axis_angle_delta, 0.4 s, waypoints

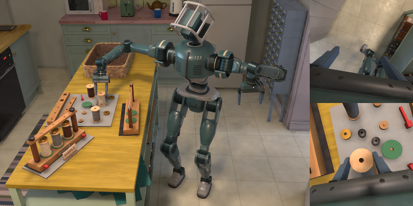R 397 -513 97, 46 20 -87, 41 -91 0, 57. L 288 441 219, 0 1 -100, 48 -87 -1, 110. Base. Camera 1911 735 1179, -75 -41 -52, -47 88 -3

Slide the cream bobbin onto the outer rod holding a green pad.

right position: 0.1 0.4 1.4; rotation: -0.06 0.04 1.00 0.3; gripper: 3.9
left position: 0.0 0.0 0.0
base: 0.0 0.0 0.0
